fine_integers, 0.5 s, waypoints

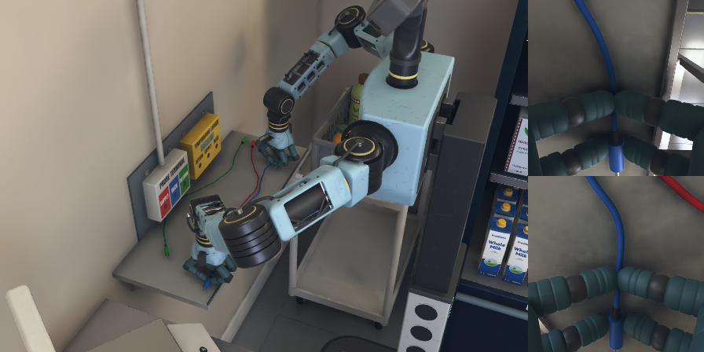R 419 -192 -7, 1 0 -100, 93 -37 0, 0, tips 19 -6 110, 19 8 110, -19 13 109, -19 -13 109. L 389 301 -6, 0 0 -100, -100 -2 0, 0, tips 19 6 111, 19 -8 111, -19 -13 109, -19 13 109. Camera -161 1224 1152, 32 -72 -62, -92 -40 -1
41860,-19178,-665,25978,17640,86,0,1857,-566,11016,1857,819,11011,-1857,1305,10932,-1857,-1298,10901,38895,30057,-592,-22432,21986,-40,0,1857,553,11078,1857,-817,11076,-1857,-1308,10924,-1857,1277,10917

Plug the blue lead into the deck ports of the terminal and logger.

41987,-19132,120,25477,18380,18,0,1857,525,9904,1857,-932,9403,-1857,-585,9459,-1857,478,9500,39090,29842,431,-21955,22484,8,0,1857,-444,10084,1857,781,9650,-1857,288,9778,-1857,-336,9753
